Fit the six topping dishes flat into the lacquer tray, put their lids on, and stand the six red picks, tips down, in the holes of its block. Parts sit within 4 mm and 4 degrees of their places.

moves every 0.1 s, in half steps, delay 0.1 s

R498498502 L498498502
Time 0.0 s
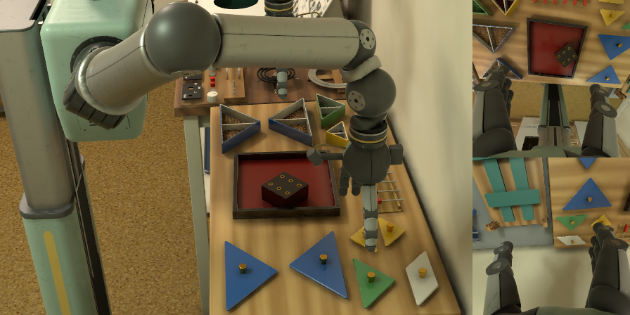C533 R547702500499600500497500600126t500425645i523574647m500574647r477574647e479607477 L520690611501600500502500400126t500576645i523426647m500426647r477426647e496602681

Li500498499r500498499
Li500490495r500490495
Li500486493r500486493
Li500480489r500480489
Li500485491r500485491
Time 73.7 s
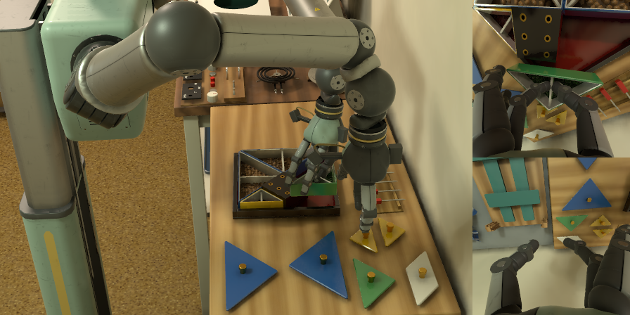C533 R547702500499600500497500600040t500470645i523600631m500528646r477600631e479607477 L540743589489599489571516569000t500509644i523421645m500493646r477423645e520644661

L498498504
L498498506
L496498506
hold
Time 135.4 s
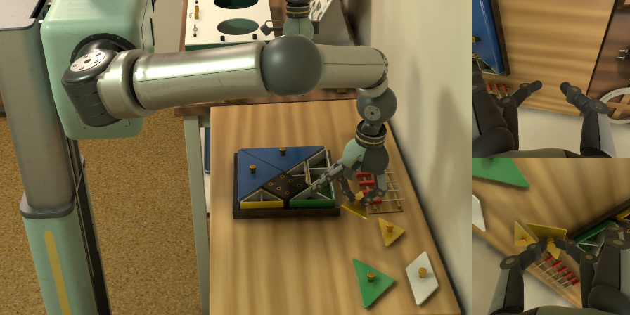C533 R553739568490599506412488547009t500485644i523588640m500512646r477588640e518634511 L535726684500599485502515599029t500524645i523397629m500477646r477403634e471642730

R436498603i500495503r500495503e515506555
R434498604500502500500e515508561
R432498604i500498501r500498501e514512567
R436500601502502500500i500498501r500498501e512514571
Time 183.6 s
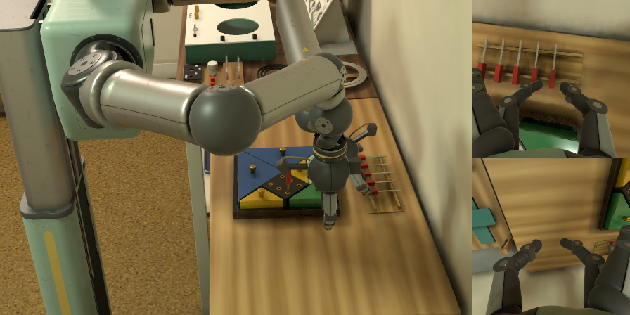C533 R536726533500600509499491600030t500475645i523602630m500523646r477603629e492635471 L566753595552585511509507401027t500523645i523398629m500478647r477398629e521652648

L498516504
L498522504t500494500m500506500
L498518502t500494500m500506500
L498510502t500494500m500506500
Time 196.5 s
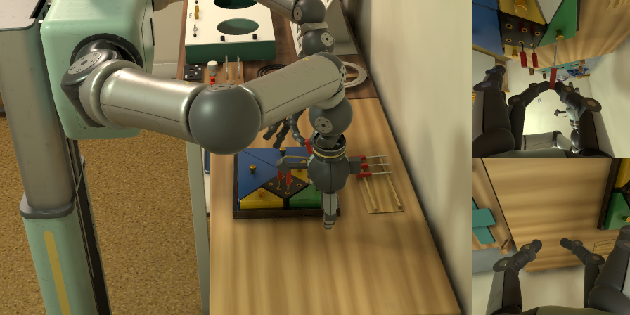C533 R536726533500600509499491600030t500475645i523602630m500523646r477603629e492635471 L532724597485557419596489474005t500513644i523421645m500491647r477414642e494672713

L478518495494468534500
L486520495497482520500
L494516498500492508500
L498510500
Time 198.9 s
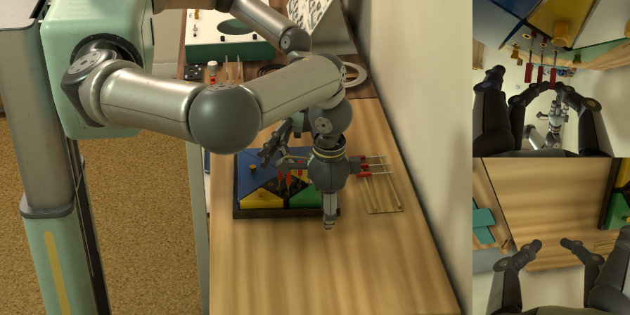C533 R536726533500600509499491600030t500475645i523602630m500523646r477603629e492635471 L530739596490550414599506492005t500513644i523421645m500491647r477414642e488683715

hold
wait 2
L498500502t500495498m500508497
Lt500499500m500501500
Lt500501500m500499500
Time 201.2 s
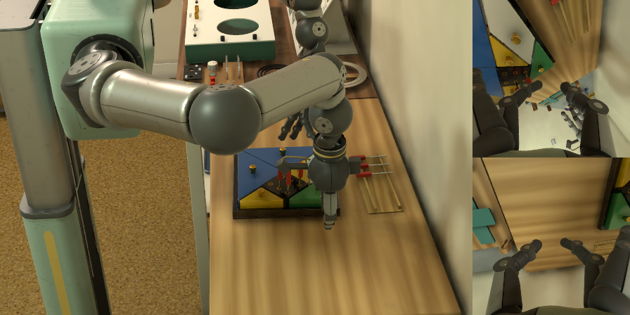C533 R536726533500600509499491600030t500475645i523602630m500523646r477603629e492635471 L547726605513587452571458443029t500524645i523397629m500478647r477397629e503657705

L539502516552538459500
L541508516554540463500
L541526518556540467500
L539544518556540469500e537474414
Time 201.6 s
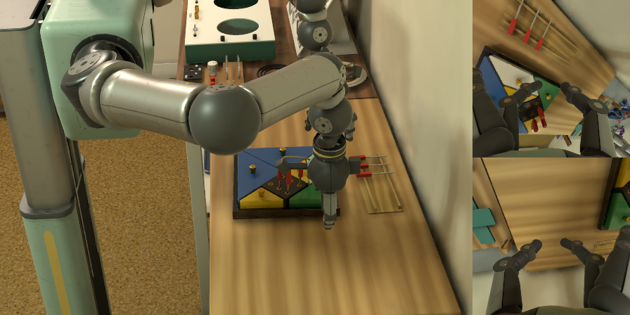C533 R536726533500600509499491600030t500475645i523602630m500523646r477603629e492635471 L557729609529594482538472412029t500524645i523397629m500478647r477397629e512647690

L537554516555538475500
L533558514551534481500e529490405
L521560511537524488500e520494421
L512560507523514491500e513508445
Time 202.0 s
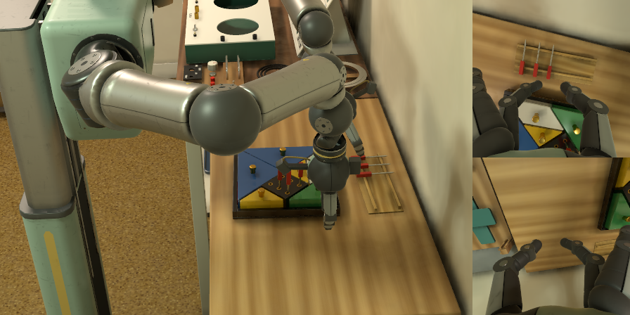C533 R536726533500600509499491600030t500475645i523602630m500523646r477603629e492635471 L564741612541591508511503401029t500524645i523397629m500478647r477397629e518644671

L504554504
L498550504502500500500
L496536504500500500500
L496520502
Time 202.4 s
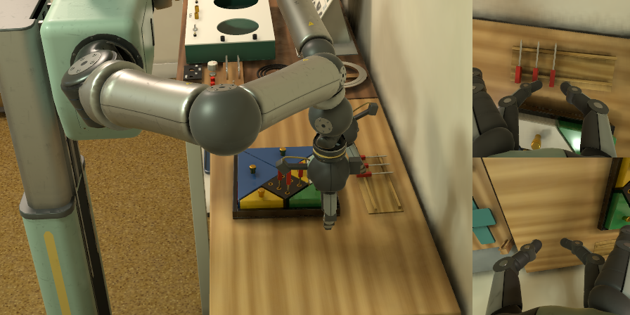C533 R536726533500600509499491600030t500475645i523602630m500523646r477603629e492635471 L565752613543590511509508401029t500524645i523397629m500478647r477397629e520650667

hold
hold
L498498500
hold
hold
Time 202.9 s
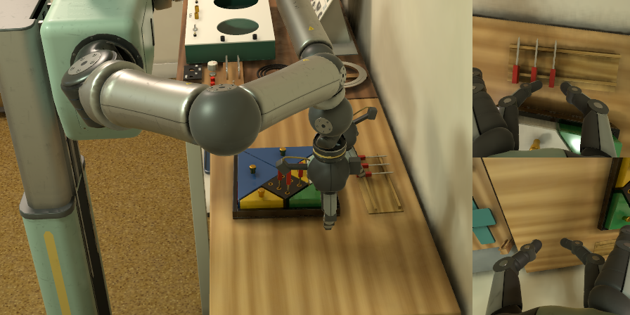C533 R536726533500600509499491600030t500475645i523602630m500523646r477603629e492635471 L565753613543590511509508401029t500524645i523397629m500478647r477397629e520650667

L498502502t500498500m500503500
L498508502t500495500m500506500
L498516502
L498522504t500495500m500506500
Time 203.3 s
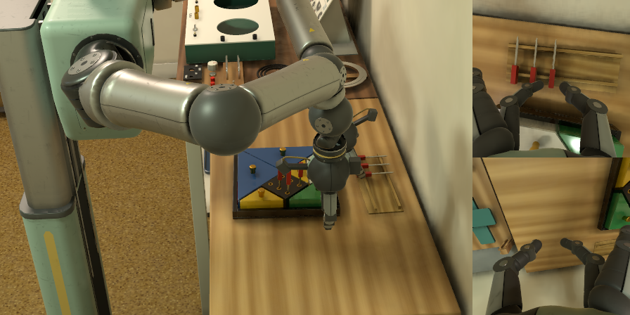C533 R536726533500600509499491600030t500475645i523602630m500523646r477603629e492635471 L565755613543590511509507401021t500521645i523397629m500482647r477397629e520652667

L498518504t500495500m500506500
L498510502t500495500m500506500
L498502502t500495500m500506500
Lt500495500m500506499
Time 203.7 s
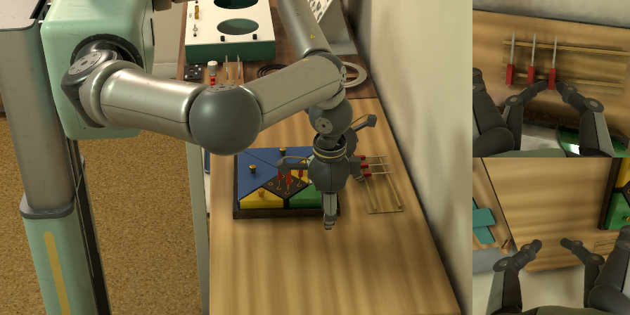C533 R536726533500600509499491600030t500475645i523602630m500523646r477603629e492635471 L565758613543590511509508401010t500516645i523397629m500489647r477397629e520654666

Lt500495500m500506499
Lt500498499m500504498
Lt500495498i500503503m500510496r500503503
Lt500491496i500506505m500516493r500506505
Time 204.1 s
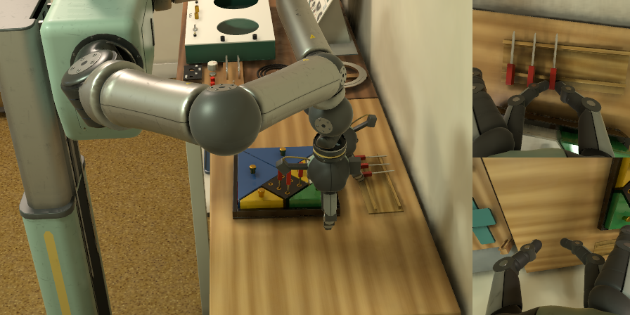C533 R536726533500600509499491600030t500475645i523602630m500523646r477603629e492635471 L565758613543590511509508401006t500514645i523398629m500490647r477398629e520654666

Lt500490495i500506505m500517492r500506505
L498494502t500489495i500506505r500506505
L496476502i500506505r500506505
L494454500498500502500i500507505r500507505
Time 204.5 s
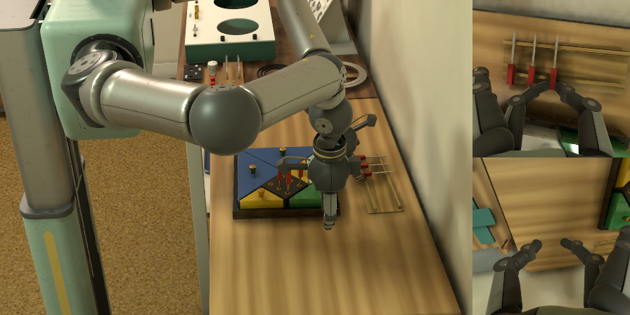C533 R536726533500600509499491600030t500475645i523602630m500523646r477603629e492635471 L565756613543590510509507401005t500514644i523405635m500491647r477405635e520652667

L482434499491498510500i500507505r500507505
L468424498481498519500
L450432495466496532500i500506503r500505503
L436448492456494542500
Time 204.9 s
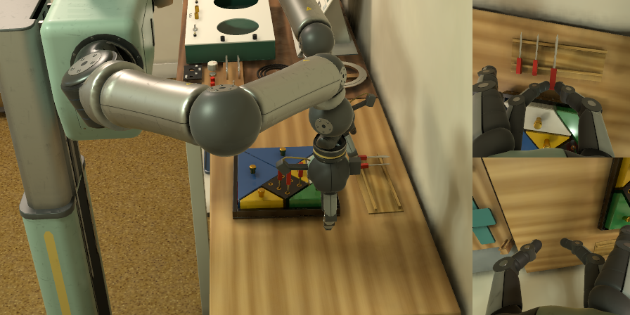C533 R536726533500600509499491600030t500475645i523602630m500523646r477603629e492635471 L558742611530595497511494401005t500514644i523412641m500491647r477412640e516645679

L434458490453488547500
L435462488453484549500i500505503r500503501
L437466488453480549500i500506503r500503501
L439468489453476549500r500503502
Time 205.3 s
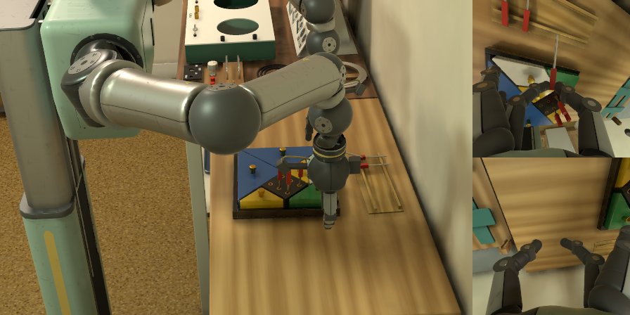C533 R536726533500600509499491600030t500475645i523602630m500523646r477603629e492635471 L544733608498594465530467410005t500514644i523418644m500491647r477417643e509650697

L443472489457472550500r500504502
L443474489461468550500
L443478489463464550500i500501500r500501500
L445482487467462550500r500501500
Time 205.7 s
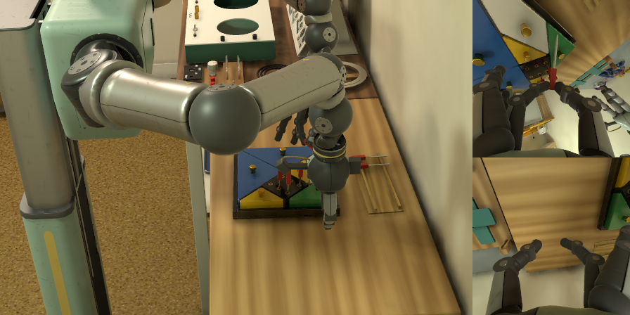C533 R536726533500600509499491600030t500475645i523602630m500523646r477603629e492635471 L531728605480574436563460433005t500514644i523422645m500491647r477420644e499661710

L447484487471460550500r500502501
L449486487475458551500e439546547
L449490487479456549500
L451494485485456547500
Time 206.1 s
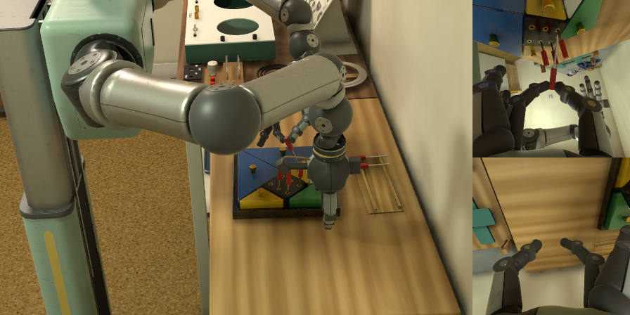C533 R536726533500600509499491600030t500475645i523602630m500523646r477603629e492635471 L520724601480552417591480465005t500514644i523422645m500491647r477422645e487672720

L457506486490460543500
L467516490494468534500
L480520493497480520500
L490518497498492508500
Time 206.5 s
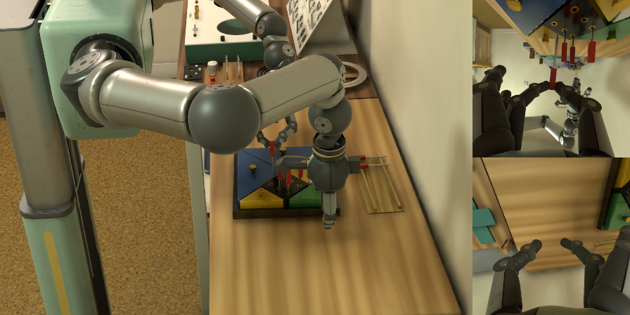C533 R536726533500600509499491600030t500475645i523602630m500523646r477603629e492635471 L513727599489544411599503489005t500514644i523422645m500491647r477422645e478678724

L496510500
L498504500500500500500
hold
hold
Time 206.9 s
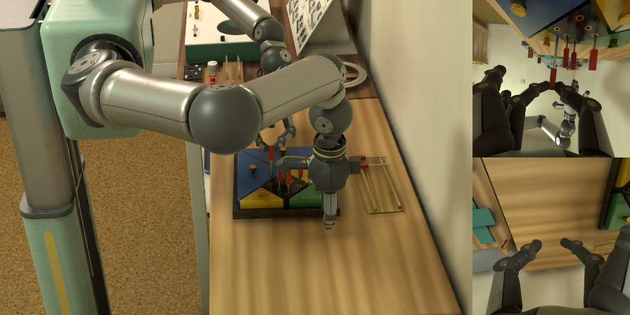C533 R536726533500600509499491600030t500475645i523602630m500523646r477603629e492635471 L513729599490543411599504490005t500514644i523422645m500491647r477422645e477679724

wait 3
L496498500
L496498500498498500500
L496500500496498498500
L496504500496498498500
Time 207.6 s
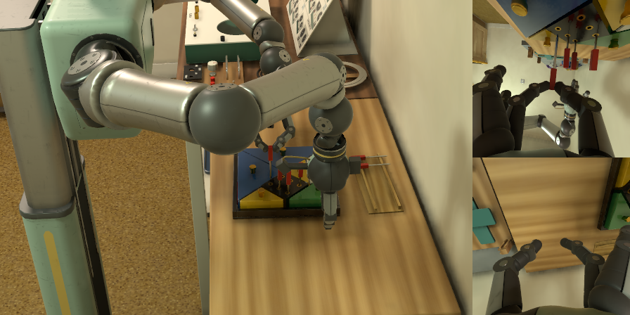C533 R536726533500600509499491600030t500475645i523602630m500523646r477603629e492635471 L513729599491542410600503491005t500514644i523422645m500491647r477422645e477679725

L496510500
L496516500
L498520498
L498522500
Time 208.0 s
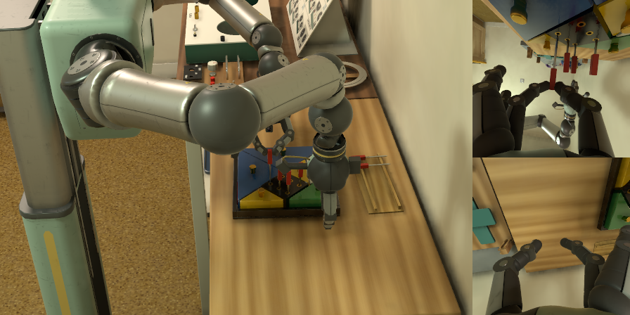C533 R536726533500600509499491600030t500475645i523602630m500523646r477603629e492635471 L513732598491542410600503491005t500514644i523422645m500491647r477422645e476681724

L498520500
L500522500
L502520500
L502518502500498502500
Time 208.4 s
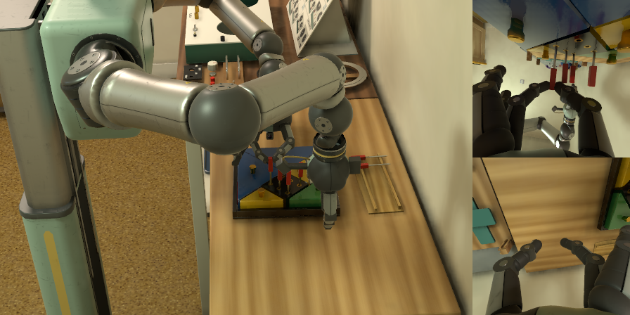C533 R536726533500600509499491600030t500475645i523602630m500523646r477603629e492635471 L513737598491542410600503491005t500514644i523422645m500491647r477422645e477683723

L502510500
L500506500
hold
hold
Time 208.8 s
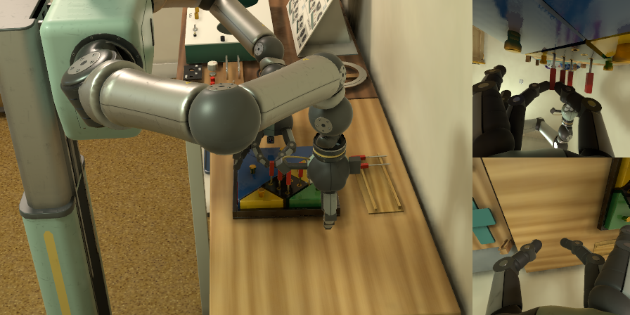C533 R536726533500600509499491600030t500475645i523602630m500523646r477603629e492635471 L513739599491541409600504492005t500514644i523422645m500491647r477422645e477684723

hold
Lt500495498m500508497
L498500500t500499500m500501500
Lt500501500m500499500
hold
Lt500501499m500500499
L498500502t500501500m500499500
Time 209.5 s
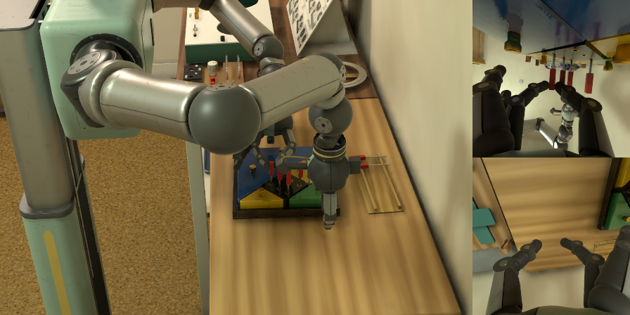C533 R536726533500600509499491600030t500475645i523602630m500523646r477603629e492635471 L514739599491542409600504492008t500515645i523422645m500489647r477422645e477684723

Lt500505500i500498499m500495500r500498499
L498498504t500510500i500488494m500489499r500487493
L498488506t500510500i500483491r500483490
L500474506500502498500t500506500m500493500r500483489
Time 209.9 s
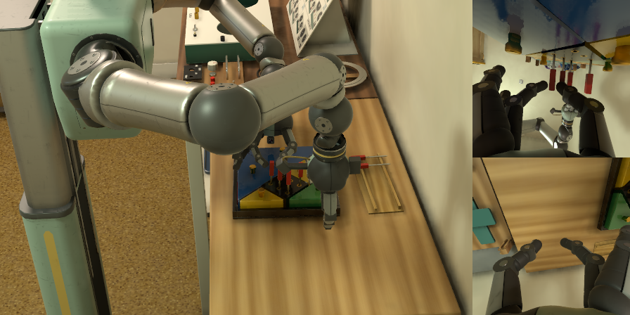C533 R536726533500600509499491600030t500475645i523602630m500523646r477603629e492635471 L513739599491542409600504492020t500521645i523415642m500483646r477415642e476683724

L506454506504502492500t500502500i500488491r500488491
L516440507511504483500r500491493e514458507
L529448514522510467500i500494494
L547466519533516454500i500495496r500497497
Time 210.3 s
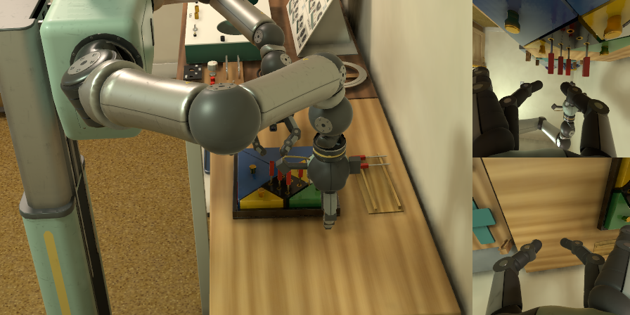C533 R536726533500600509499491600030t500475645i523602630m500523646r477603629e492635471 L516729601493548412599494489029t500525645i523401632m500478647r477399631e478675725

L555484521539520446500
L561494523543524442500r500499499
L559498525547526447500r500498498
L561496525549530449500
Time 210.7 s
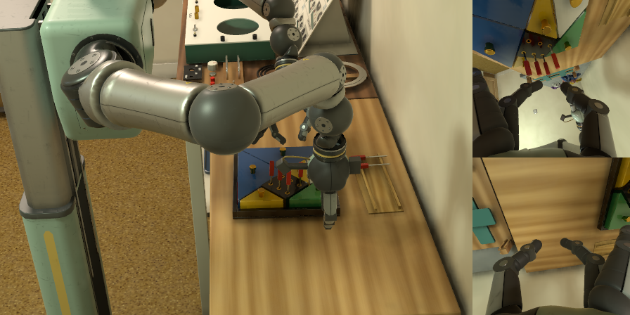C533 R536726533500600509499491600030t500475645i523602630m500523646r477603629e492635471 L529727607505572431587463467029t500525645i523397629m500478647r477401632e489666719

L561496525551532451500r500496496
L559498523553534455500r500496496
L559502523554536459500r500497498e562446433
L559508523556536463500e558448425
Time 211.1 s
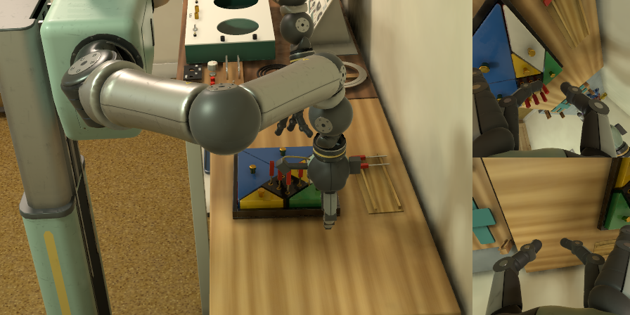C533 R536726533500600509499491600030t500475645i523602630m500523646r477603629e492635471 L543726613520589459558456431029t500525645i523397629m500478647r477401632e502655708

L559522523558538465500r500497497e557462415
L557540523560538469500e551460411
L557552523559538475500e548462403
L549558523553532481500e539488410
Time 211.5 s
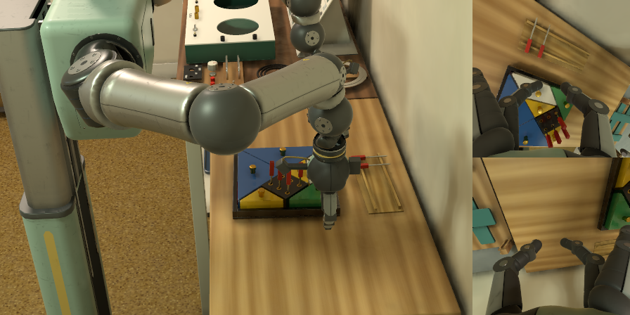C533 R536726533500600509499491600030t500475645i523602630m500523646r477603629e492635471 L557732619535593492525483405029t500525645i523397629m500478647r477398629e512646689

L535562516541522486500
L519560511525514491500
L506558506510506497500
L500554504
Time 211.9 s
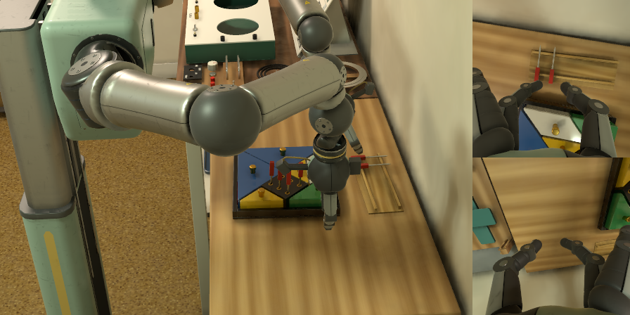C533 R536726533500600509499491600030t500475645i523602630m500523646r477603629e492635471 L565745622543590511509508401029t500525645i523397629m500478647r477397629e517650678

L496538502
L496518500
L496508500
hold
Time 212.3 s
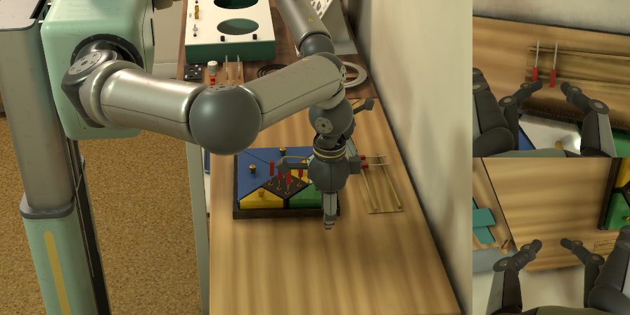C533 R536726533500600509499491600030t500475645i523602630m500523646r477603629e492635471 L565752622543590511509508401029t500525645i523397629m500478647r477397629e517653677

hold
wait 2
L498502502t500497500m500504500
L498508502500502500500t500496500m500505500
L498516502t500496500m500505500
